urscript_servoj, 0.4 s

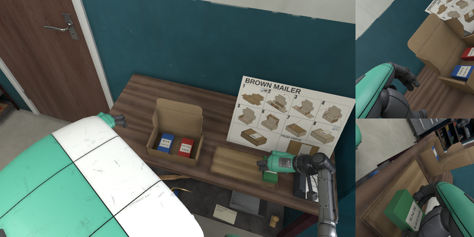R joints 32 43 -24 68 91 -75 -112, 523 -312 840, 36 8 -93, -15 99 3, 46, tips 14 15 124, 24 76 125, 6 76 125, -10 42 57, -22 41 52. L joints -28 45 16 129 55 -34 -18, 429 282 953, 46 -7 -88, -77 46 -44, 43, tips 15 -17 124, 23 -75 125, 6 -76 125, -10 -40 66, -21 -39 60. Torso joints 324. Base. Camera -12 -122 1737, 57 21 -79, 33 -94 -1
servoj([0.5506, 0.7491, -0.4154, 1.1796, 1.5832, -1.3134, -1.9588]) # right
rq_move(132) # right
set_thumb([0.014, 0.015, 0.124]) # right
set_index([0.024, 0.076, 0.125]) # right
set_middle([0.006, 0.076, 0.125]) # right
set_ring([-0.010, 0.042, 0.057]) # right
set_little([-0.022, 0.041, 0.052]) # right
servoj([-0.4953, 0.7926, 0.2844, 2.2513, 0.9606, -0.5849, -0.3222]) # left
rq_move(141) # left
set_thumb([0.015, -0.017, 0.124]) # left
set_index([0.023, -0.075, 0.125]) # left
set_middle([0.006, -0.076, 0.125]) # left
set_ring([-0.010, -0.040, 0.066]) # left
set_little([-0.021, -0.039, 0.060]) # left
set_torso([0.324])
set_base([0.000, 0.000, 0.0000])

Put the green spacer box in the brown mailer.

servoj([0.4642, 0.7539, -0.4689, 1.5075, 1.4979, -1.1905, -1.6501]) # right
rq_move(171) # right
set_thumb([0.016, 0.035, 0.120]) # right
set_index([0.023, 0.066, 0.123]) # right
set_middle([0.006, 0.067, 0.123]) # right
set_ring([-0.010, 0.043, 0.056]) # right
servoj([-0.4959, 0.7925, 0.2857, 2.2528, 0.9602, -0.5859, -0.3214]) # left
rq_move(142) # left
set_thumb([0.015, -0.018, 0.124]) # left
set_middle([0.007, -0.075, 0.125]) # left
set_little([-0.021, -0.039, 0.059]) # left
set_base([0.000, 0.000, -0.0003])
